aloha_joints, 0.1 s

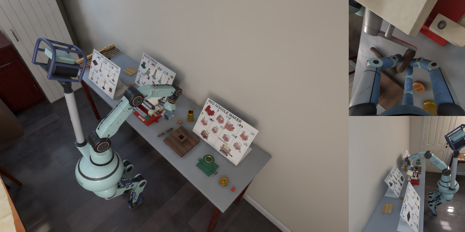R joints 7 37 70 0 87 -7, 484 -67 61, -40 4 -91, 92 -1 -40, 14, tips 0 -20 146, 6 11 142, -8 11 143. Torso joints 196. Base. Camera -227 -955 1396, 44 48 -76, 73 -69 -2
[0.127, 0.647, 1.215, 0.008, 1.512, -0.114, 0.10, 0.000, -0.020, 0.146, 0.006, 0.011, 0.142, -0.008, 0.011, 0.143, 0.196, 0.000, 0.000, 0.000]

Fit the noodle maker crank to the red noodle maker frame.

[0.126, 0.644, 1.222, 0.008, 1.507, -0.113, 0.13, 0.000, -0.023, 0.146, 0.009, 0.012, 0.142, -0.011, 0.012, 0.143, 0.196, 0.000, 0.000, 0.000]
